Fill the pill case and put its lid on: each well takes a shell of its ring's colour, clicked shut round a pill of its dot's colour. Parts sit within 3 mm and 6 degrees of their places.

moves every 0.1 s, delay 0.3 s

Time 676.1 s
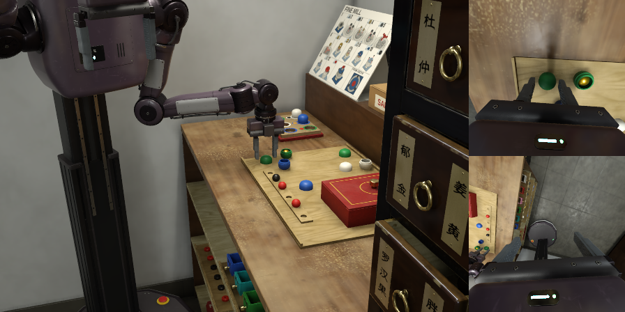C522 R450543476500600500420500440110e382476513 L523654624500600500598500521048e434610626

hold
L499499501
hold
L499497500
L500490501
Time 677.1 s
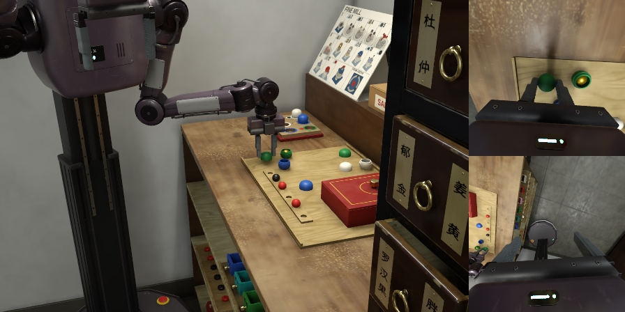C522 R450543476500600500420500440110e382476513 L523653624500600500598500521037e435610627

L519490512
L509494507500500499500
L503496503
L501497501
L500499501
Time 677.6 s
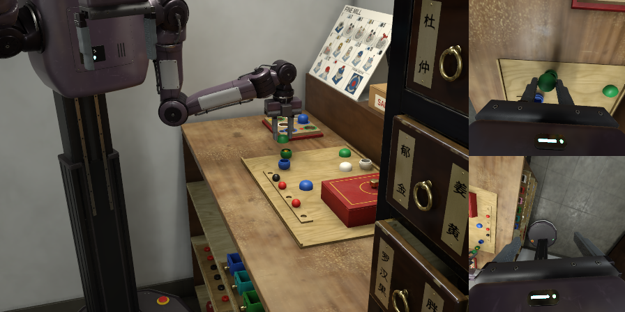C522 R451543476500600500420500440110e382476513 L538642632499600500598501521037e452612629

hold
hold
L499499500
hold
hold
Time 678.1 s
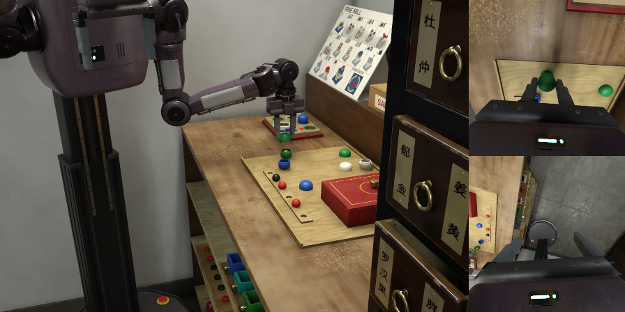C522 R450543476500600500420500440110e382476513 L539641633500600500598500521037e453612629

hold
L499502499
L500505497
L500509496
L499512496
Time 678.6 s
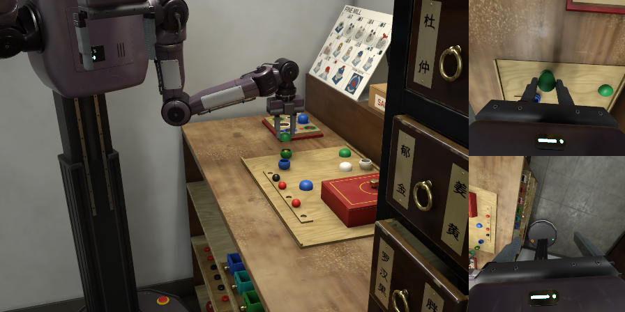C522 R450543476500600500420500440110e382476513 L539641633500600500598500521037e453612629

L499512497
L499511499
L499508500
L498505501
L498503501
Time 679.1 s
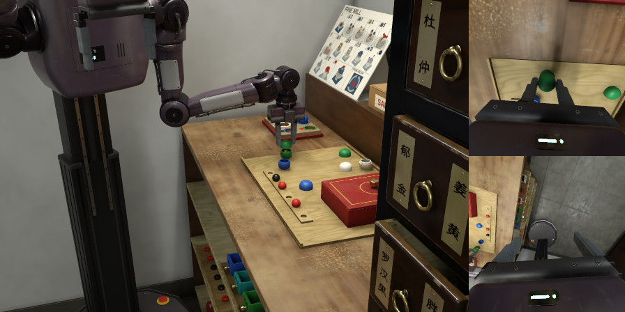C522 R450543476500600500420500440110e382476513 L539647631500600500598500521037e452612628

L499503500
L499502500
L499502500
hold
hold
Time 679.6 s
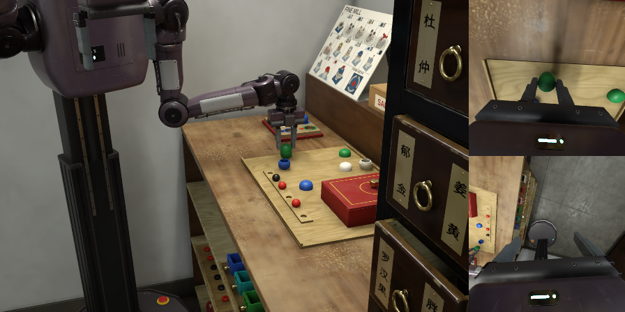C522 R450543476500600500420500440110e382476513 L540650631500600500598500521037e451612626

hold
L498499501500500500508
hold
hold
L499499500
hold
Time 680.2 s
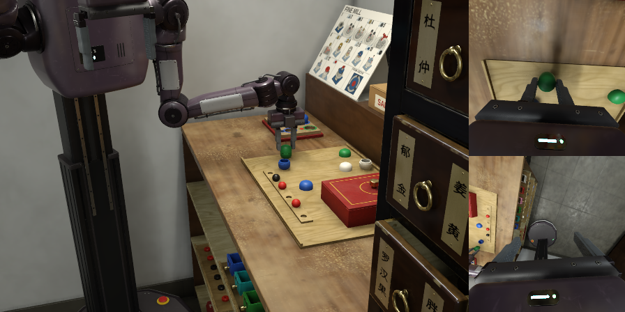C522 R450543476500600500420500440110e382476513 L539651631500600500598500521037e451612626

hold
L499494500500500500474
L499486499
L498485499500500500468
L498492500
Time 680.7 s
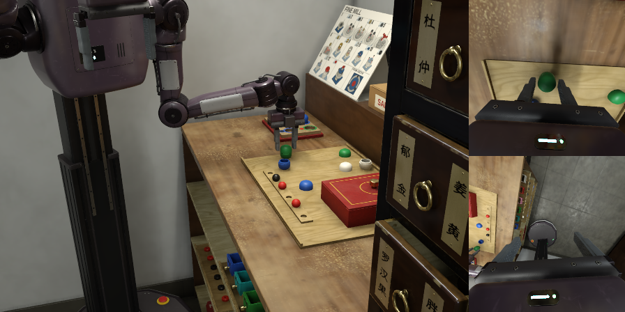C522 R450543476500600500420500440110e382476513 L539650631500600500598500521045e451612626

hold
hold
hold
hold
L499501500
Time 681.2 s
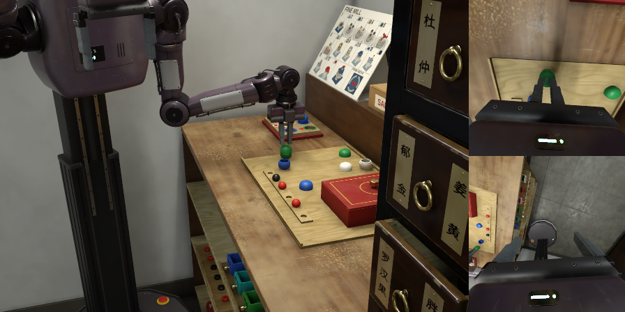C522 R450543476500600500420500440110e382476513 L539646631500600500598500521013e452612628

L499505500
L498509500
L498510501
L498514501
L498517501
L498518501
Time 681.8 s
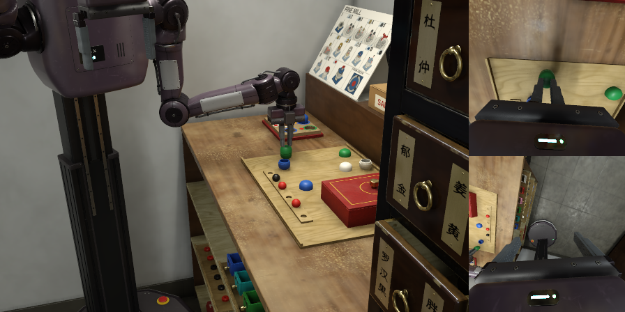C522 R450543476500600500420500440110e382476513 L540647631500600500598500521013e452612627

L498519501
L498515501
L498507501
L498500501500500502528
L498495501
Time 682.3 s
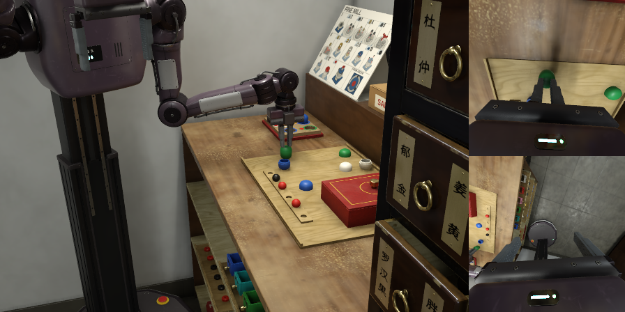C522 R449543476500600500420500440110e382476513 L539648631502600500598498521013e452612627

L498493501500500500534
L497493500
hold
hold
L500500500
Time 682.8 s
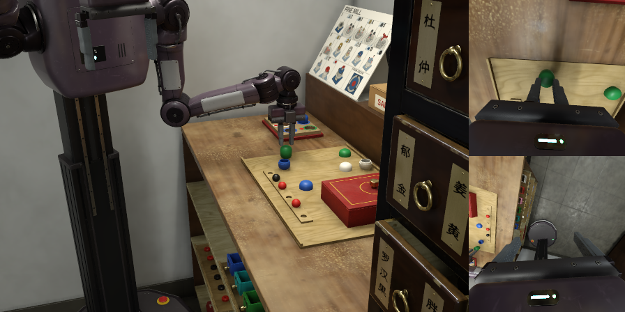C522 R451543476500600500420500440110e382476513 L540646631500600500598500521030e452612628

hold
L499503500
L498508500
L498510500
L499509501
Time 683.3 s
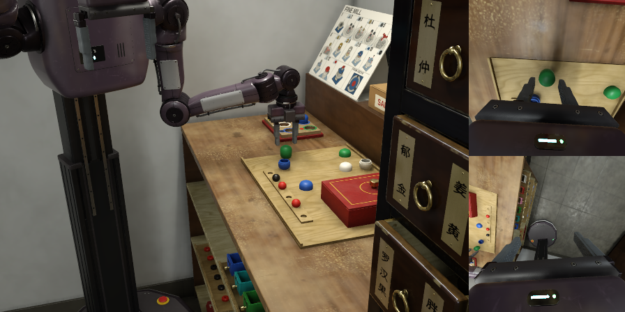C522 R450543476500600500420500440110e382476513 L540646631500600500598500521047e452612628

L499507501
hold
hold
L498499500500500500488
L498499500
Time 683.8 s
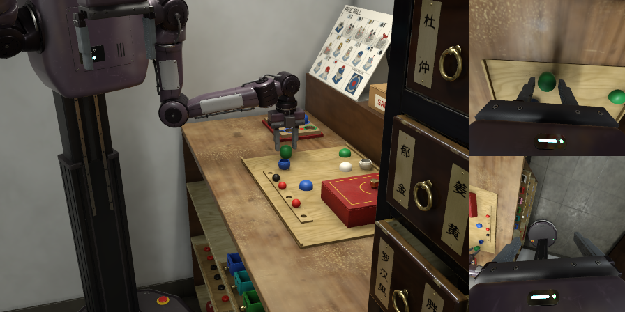C522 R450543476500600500420500440110e382476513 L539651631500600500598500521047e451612627

hold
hold
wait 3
L499496500
L499492500
L499486500
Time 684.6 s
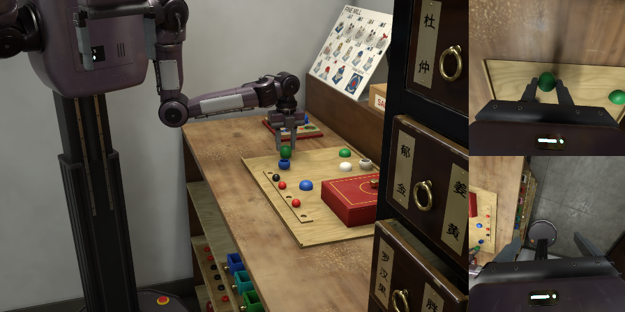C522 R450543476500600500420500440110e382476513 L539651631499600500598501521037e451612627

L499481500
L499481500
L499484500
L498490500
L498494500
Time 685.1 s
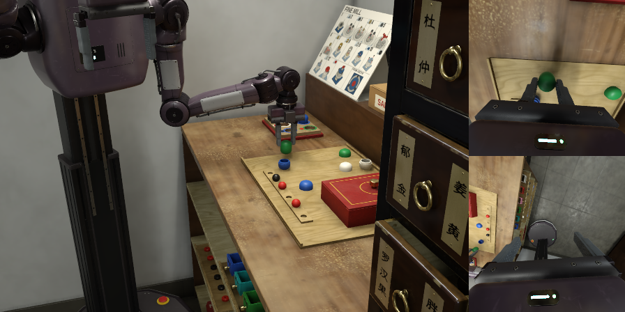C522 R450543476500600500420500440110e382476513 L539645631499600500598500521037e453612629

hold
hold
L499499501
hold
hold
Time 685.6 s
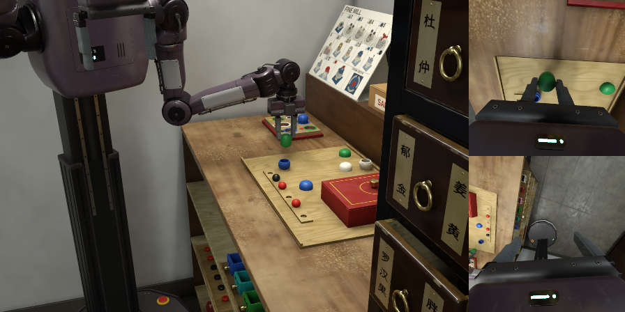C522 R450543476500600500420500440110e382476513 L539641631499600500598500521037e454612630

L499499509
L498499519500500499500
L498498533
L498498545
L498498551
L498498553
L498497554
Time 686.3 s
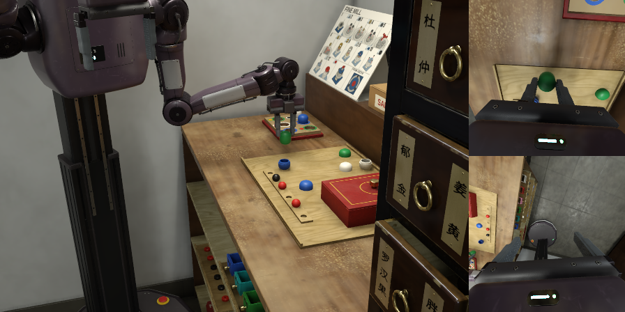C522 R450543476500600500420500440110e382476513 L539640639500600500598500521037e454612630

L498497554
L497498554
L497498554
L498497554
L498497554
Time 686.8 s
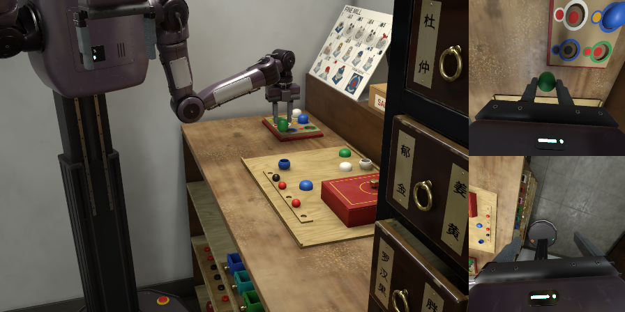C522 R450543476500600500420500440110e382476513 L540640669500600499598500521037e462611633

L498498554
L498498552
L498497545
L498497536
L498498524
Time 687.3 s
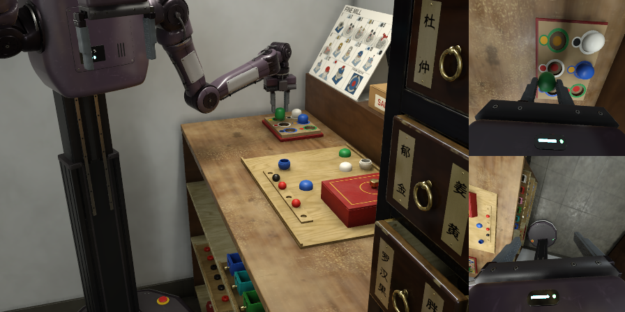C522 R450543476500600500420500440110e382476513 L540639699500600499598500521037e473606643

L498498513
L498499506
L498499503
hold
hold
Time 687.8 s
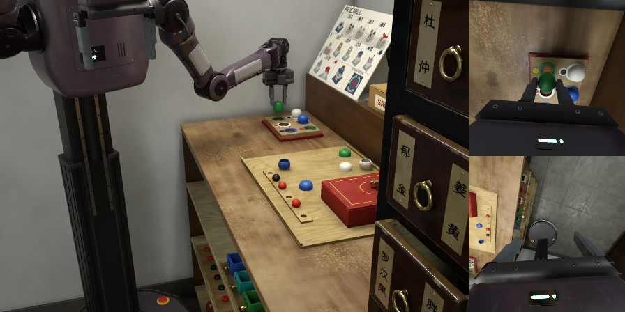C522 R450543476500600500420500440110e382476513 L540639716500600500598500521037e479600651

hold
L498507501
L498514501
L498517501
L499517500
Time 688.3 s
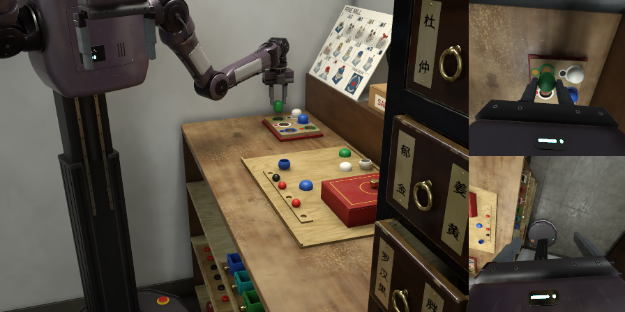C522 R450543476500600500420500440110e382476513 L540639717500600500598500521037e479599652

L499514500
L498509500
L498505500
L499503500500500500509
hold
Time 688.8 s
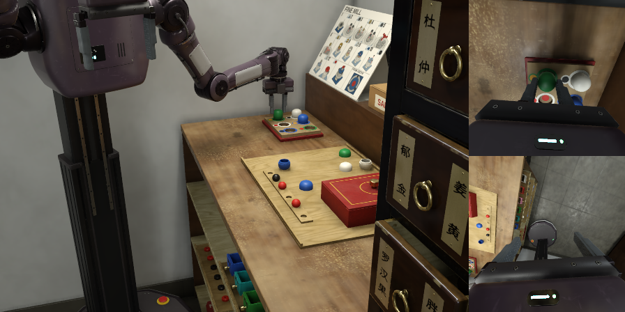C522 R450543476500600500420500440110e382476513 L540648717500600500598500521037e480600651

hold
hold
L498498500
L498491500
L498484498500500500490
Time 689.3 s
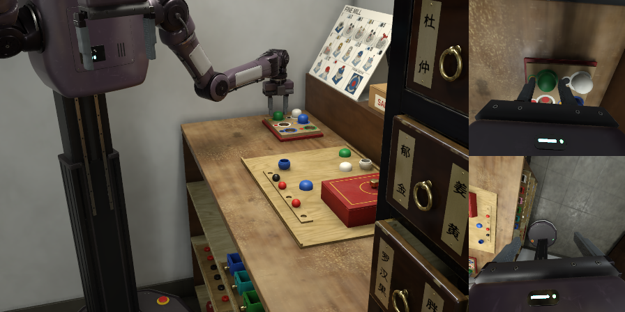C522 R450543476500600500420500440110e382476513 L540649717500600500598500521046e480600650

L498483491
L497486481
L497492467
L496497455
L495500448
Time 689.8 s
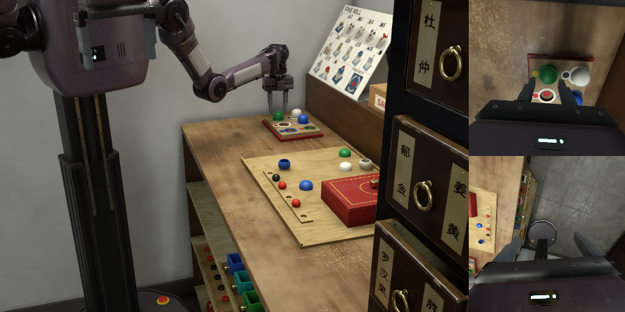C522 R450543476500600500420500440110e382476513 L539643715500600500598500521046e479601650

L495501447
L495502448
L495502448
L495501448
L495501448
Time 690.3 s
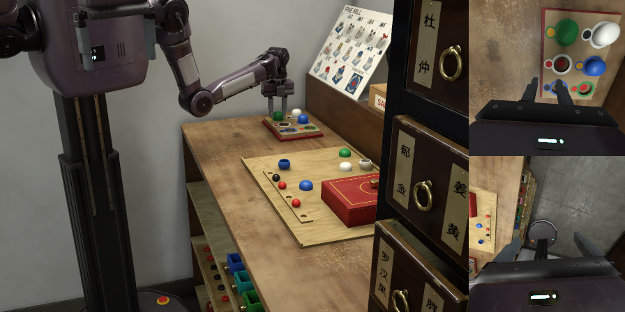C522 R450543476500600500420500440110e382476513 L537643688500600501598500521036e467608638

L495502448
L495502448e481502488
L495501448
L495501448
L495501448
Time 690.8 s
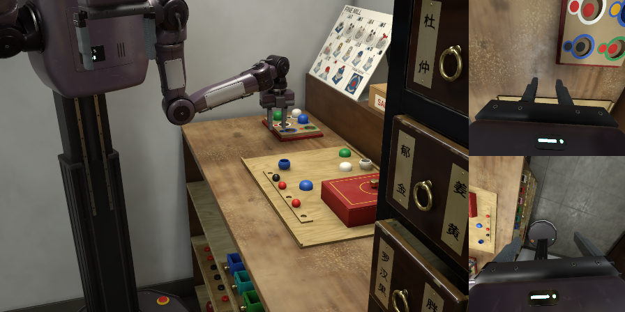C522 R450543476500600500420500440110e382476513 L535644662500600501598500521036e454612630

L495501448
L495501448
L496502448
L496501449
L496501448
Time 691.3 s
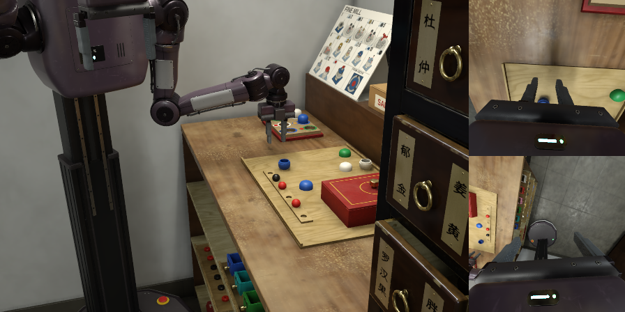C522 R450543476500600500420500440110e382476513 L531645629500600501598500521036e445611629

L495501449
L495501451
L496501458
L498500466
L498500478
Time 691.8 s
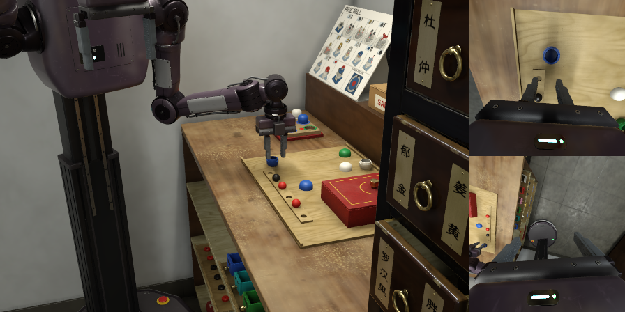C522 R450543476500600500420500440110e382476513 L529646600500600501598500522036e447611632

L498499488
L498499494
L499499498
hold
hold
